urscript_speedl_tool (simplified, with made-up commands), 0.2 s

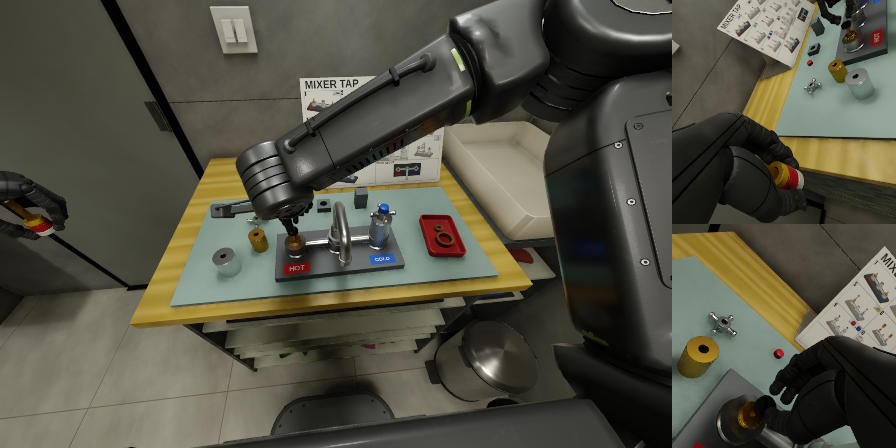R -87 330 297, 0 100 0, -9 0 100, 11, tips 13 28 103, 20 51 105, 5 51 104, -8 34 54, -18 33 49. L -451 263 230, 0 100 0, -62 0 -79, 15, tips 12 -23 104, 20 -50 105, 5 -51 105, -8 -36 47, -18 -35 43. Base. Head -6 48. Camera 445, 0 74 67, 100 0 0

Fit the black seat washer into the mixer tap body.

right: speedl(in_tool([0.001, -0.003, 0.013, 0.00, 0.00, 0.00]), a=5)
right: rq_move(207)
right: set_thumb([0.000, -0.023, 0.006])
right: set_index([0.000, 0.014, 0.006])
right: set_middle([0.000, 0.014, 0.006])
right: set_ring([-0.002, 0.000, 0.014])
right: set_little([-0.001, -0.001, 0.012])
left: speedl(in_tool([0.000, 0.000, 0.000, 0.00, 0.00, 0.00]), a=5)
left: rq_move(255)
left: set_thumb([0.000, 0.000, 0.000])
left: set_index([0.000, 0.000, 0.000])
left: set_middle([0.000, 0.000, 0.000])
left: set_ring([0.000, 0.000, 0.000])
left: set_little([0.000, 0.000, 0.000])
set_base([0.000, 0.000, 0.00])
set_head([0.00, 0.00])
